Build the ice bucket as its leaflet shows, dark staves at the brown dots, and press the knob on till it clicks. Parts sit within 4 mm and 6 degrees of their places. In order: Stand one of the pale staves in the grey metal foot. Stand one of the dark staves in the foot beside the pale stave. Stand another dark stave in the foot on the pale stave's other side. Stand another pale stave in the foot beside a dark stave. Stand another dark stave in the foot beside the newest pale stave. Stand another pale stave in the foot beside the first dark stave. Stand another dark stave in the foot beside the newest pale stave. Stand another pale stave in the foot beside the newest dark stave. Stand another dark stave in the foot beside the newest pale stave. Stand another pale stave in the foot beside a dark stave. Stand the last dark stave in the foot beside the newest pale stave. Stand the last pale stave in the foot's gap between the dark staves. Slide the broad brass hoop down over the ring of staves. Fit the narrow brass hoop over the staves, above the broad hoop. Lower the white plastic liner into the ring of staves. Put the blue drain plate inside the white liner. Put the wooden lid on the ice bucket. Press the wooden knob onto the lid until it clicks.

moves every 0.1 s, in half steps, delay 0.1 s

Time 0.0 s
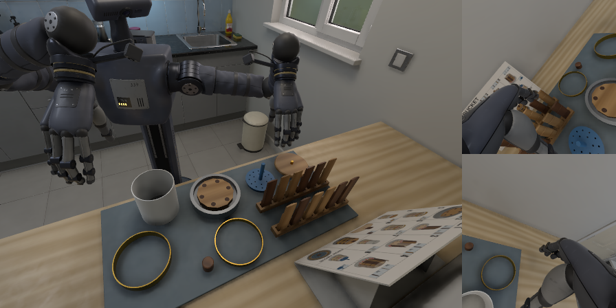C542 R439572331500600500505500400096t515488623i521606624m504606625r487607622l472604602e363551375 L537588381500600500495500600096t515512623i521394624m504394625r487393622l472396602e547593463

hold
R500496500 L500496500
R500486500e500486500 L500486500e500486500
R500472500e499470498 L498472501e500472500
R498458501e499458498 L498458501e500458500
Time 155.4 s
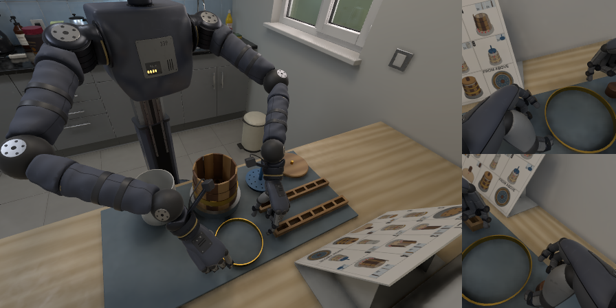C542 R499647315518597518570500429038t515511624i515583626m506544574r490540566l478540559e396580336 L531647340464590477446500584036t515489624i515418625m506457575r490460566l479461559e547582449

R500532500t500501500i500499500 L497532500
R500526503 L497526500
R504514505 L493514498
R510502510 L488504494
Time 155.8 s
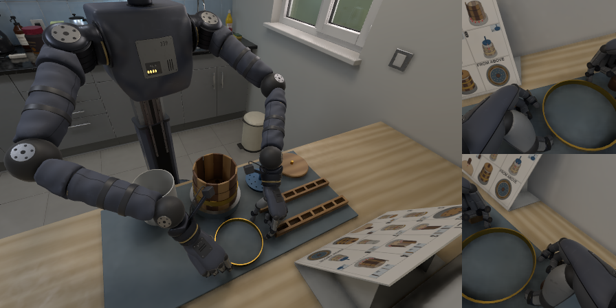C542 R500653315518597518570500429036t515512624i515582626m506544574r490540566l478540559e397583338 L530653340464590477446500584036t515489624i515418625m506457575r490460566l479461559e545585448

R513500513 L484502492
R511500511 L485502491e496498488
Rt501500500
R505498506i501500500 L492500496t502500501
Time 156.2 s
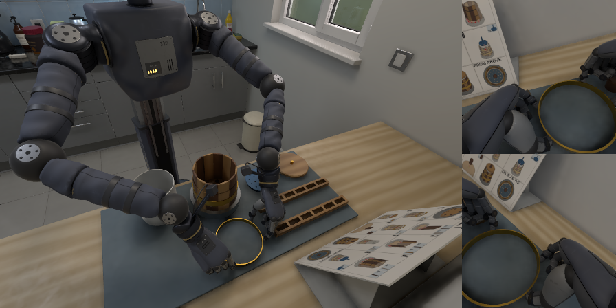C542 R501653317518597518570500429037t513511624i514583625m506544574r490540566l478540559e399584338 L528653339464591477446500584037t513489624i514418625m506457575r490460566l479461559e544585447

R505484506t503500500e501488494 L492486496t504500501i501500500
R504466505 L492468496
R505440504 L495440496t505499500
R504422505t505501501i501499500 L495418496t503499500i501502500m500500499
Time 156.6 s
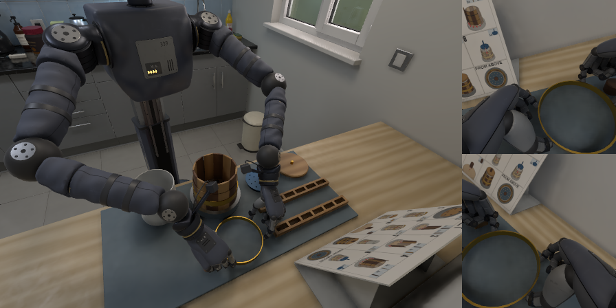C542 R501649317518597518570500429039t512510624i515583625m506544574r490540566l478540559e398582337 L528649339464591478446500584038t513490625i514417625m506457575r490460566l479461559e545584447

R502406506t505502501 L494404499r500500499l500500499
R502400509t506502501e489454483 L493400501m500500498e522452506
R500398510502500499500t504502500i501498500e489452483 L491398502t503499500e522448506
R498400514503500498500t503502500m500500499r500500499l501500499e487456487 L489400509e521450507
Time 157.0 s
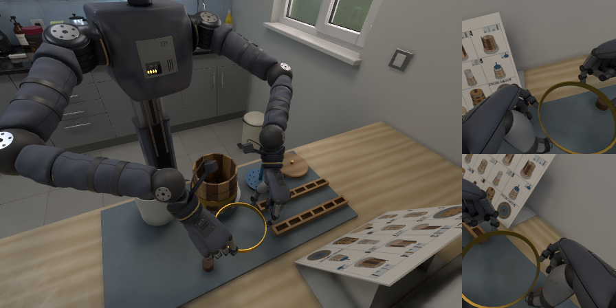C542 R501630318518597518570500429039t513509625i515583625m506544574r490540566l478540559e395574334 L528630339465591477446500584039t512491624i515418625m506456573r490460565l479461559e549576449

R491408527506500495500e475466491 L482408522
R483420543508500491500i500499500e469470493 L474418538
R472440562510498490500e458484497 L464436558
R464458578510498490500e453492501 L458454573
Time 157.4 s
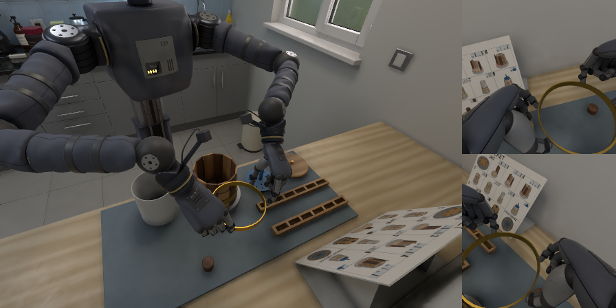C542 R498612324522595521570500428039t512509624i514582625m506544573r490540565l479540558e390567332 L525612345465591477446500584039t512491624i515418625m506457573r490460565l479461559e554567453

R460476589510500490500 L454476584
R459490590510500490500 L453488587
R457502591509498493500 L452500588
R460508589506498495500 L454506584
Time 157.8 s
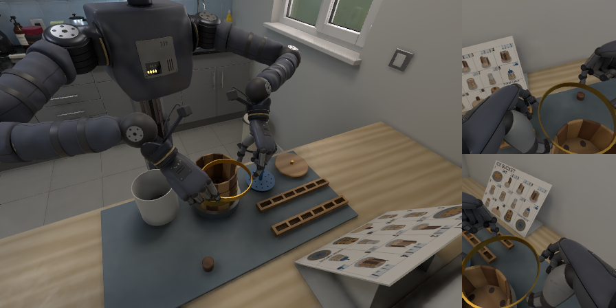C542 R489608342529592527570499429040t512509624i514583625m506544573r490540565l479540558e379567333 L516608363465591477446501584040t512492624i514417625m506457573r490460565l479461559e558565465

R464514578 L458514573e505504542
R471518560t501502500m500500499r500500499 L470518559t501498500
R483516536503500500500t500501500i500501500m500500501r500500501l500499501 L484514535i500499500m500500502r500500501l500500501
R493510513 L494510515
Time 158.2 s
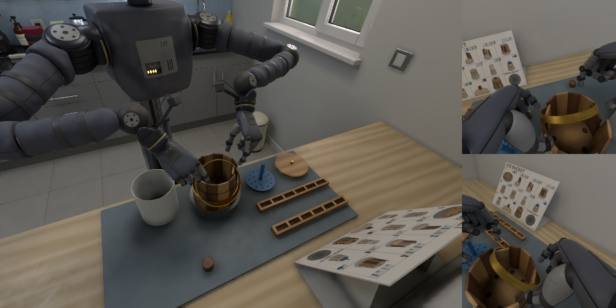C542 R482611357530591529570499429036t515511625i515582625m506544573r490540565l479540558e373570335 L508611378464590477446501584037t515490624i515419625m506457573r490460565l479461559e560567475

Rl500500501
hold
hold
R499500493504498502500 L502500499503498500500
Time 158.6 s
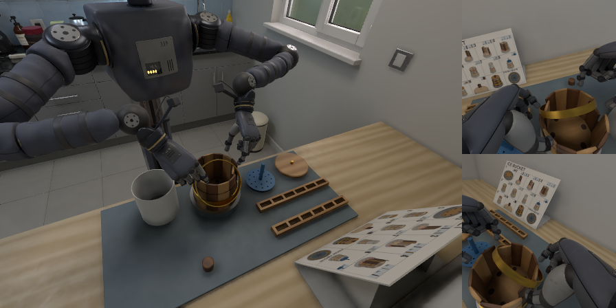C542 R482612358530590530570500429037t515512625i515583625m506544574r490540566l479539559e373571335 L508612379464590477446500584037t515489624i515418625m506457574r490460566l479461559e560568476

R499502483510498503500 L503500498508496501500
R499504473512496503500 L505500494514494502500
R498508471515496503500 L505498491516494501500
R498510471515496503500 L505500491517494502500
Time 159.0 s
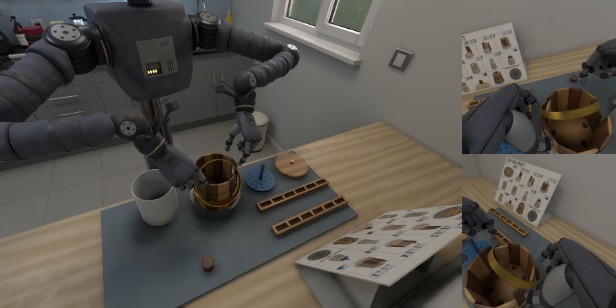C542 R482612354528589537572507431037t515512625i515583625m506544574r490540566l479539559e371570335 L509612378464592482443494582037t515489624i515418625m506457574r490460566l479461559e559567474

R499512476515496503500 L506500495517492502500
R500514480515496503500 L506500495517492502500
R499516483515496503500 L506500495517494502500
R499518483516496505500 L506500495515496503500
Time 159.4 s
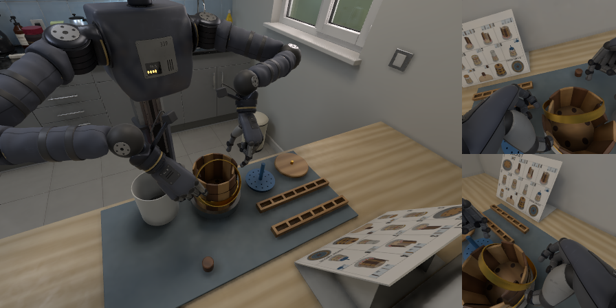C542 R481615349524584548574517434037t515512625i515583625m506544574r490540566l479539559e371569335 L510612377463593492439482577037t515489624i515418625m506457574r490460566l479461559e559565468

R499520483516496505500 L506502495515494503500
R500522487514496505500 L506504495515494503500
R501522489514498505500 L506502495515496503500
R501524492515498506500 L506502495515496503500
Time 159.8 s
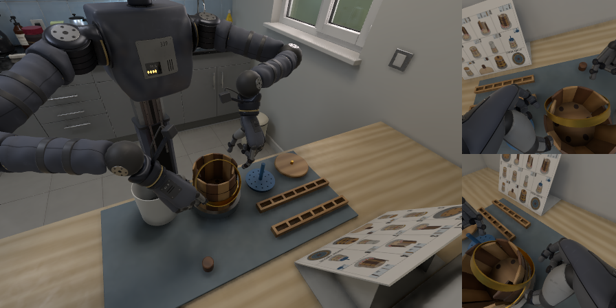C542 R481619346520579558575526439037t515512625i515583625m506544574r490540566l479539559e372570335 L511612376461592501437472572037t515489624i515418625m506457574r490460566l479461559e558563463

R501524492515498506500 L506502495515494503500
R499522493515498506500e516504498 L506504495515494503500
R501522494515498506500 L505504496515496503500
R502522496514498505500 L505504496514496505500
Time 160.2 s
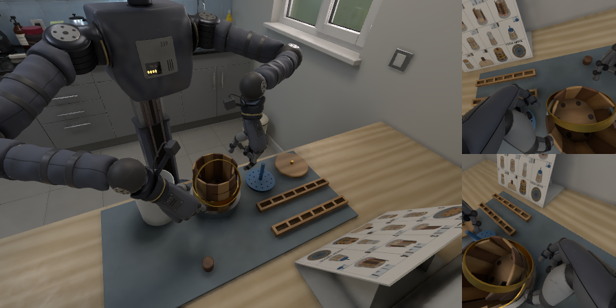C542 R481624345515572567574537444037t515512625i515583625m506544574r490540566l479539559e375572335 L512613375458590510435462566037t515489624i515418625m506457574r490460566l479461559e557562458

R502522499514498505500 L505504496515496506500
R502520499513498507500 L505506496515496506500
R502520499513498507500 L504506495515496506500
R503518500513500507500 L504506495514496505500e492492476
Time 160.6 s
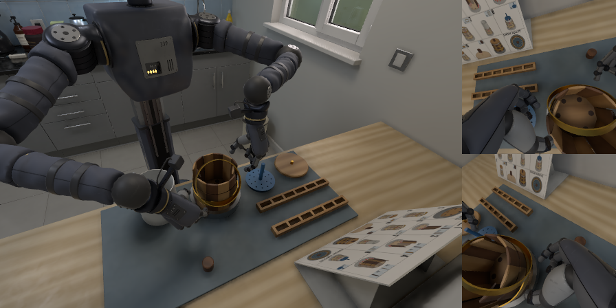C542 R481629345511566575573546449037t515512625i515583625m506544574r490540566l479539559e379575335 L513614375454587519435452559037t515489624i515418625m506457574r490460566l479461559e556562454

R502516503513500507500 L502506493514498505500
R502514503513500507500 L501508494515498506500
R502512503513498507500 L501510494513496507500
R502508503513500507500 L501510494513496507500
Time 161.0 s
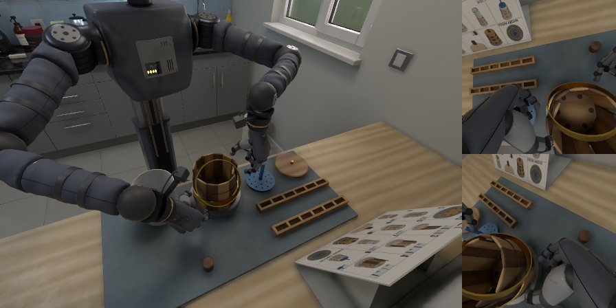C542 R482632345507558581570555455037t515512625i515583625m506544574r490540566l479539559e383577335 L513615374449582527436443552037t515489624i515418625m506457574r490460566l479461559e554561450

R502506503513500507500 L501510494513498507500
R504502502512500509500 L498510494513498507500
R505498504512500509500 L498510494513498507500
R504496505511500507500 L497510492512498506500
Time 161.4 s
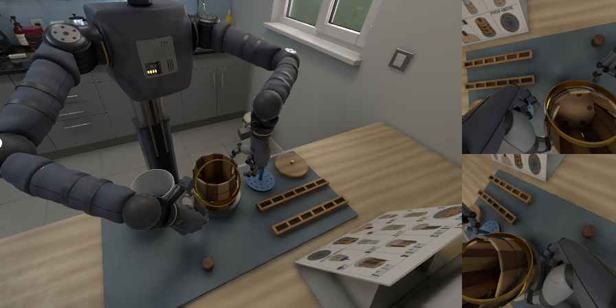C542 R483632346504550586567563461037t515512625i515583625m506544574r490540566l479539559e387579336 L513617373444576534439435545037t515489624i515418625m506457574r490460566l479461559e552563445

R502496503511500507500 L498508494509498505500
R502496503 L498504497506498505500
hold
R500498500500500500500
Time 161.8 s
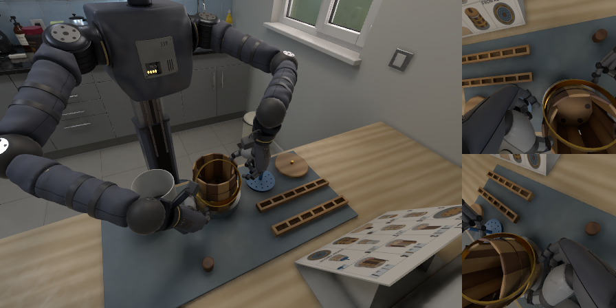C542 R483632347502545589564568464037t515512625i515583625m506544574r490540566l479539559e390579336 L512619372440571538441430540037t515489624i515418625m506457574r490460566l479461559e549564442

hold
L500500500
R504498505 L498504497
R509498508 L492506493
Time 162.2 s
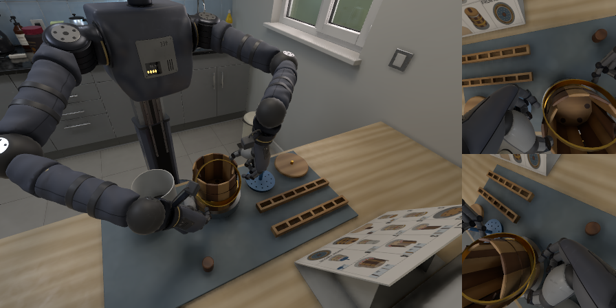C542 R483631347502545589564568464037t515512625i515583625m506544574r490540566l479539559e390579336 L512619372441571538441430540037t515489624i515418625m506457574r490460566l479461559e549564442

R513496510 L488506491
R513496510 L488506491
R509496508 L491504495
Rt502500500 Lt502499500
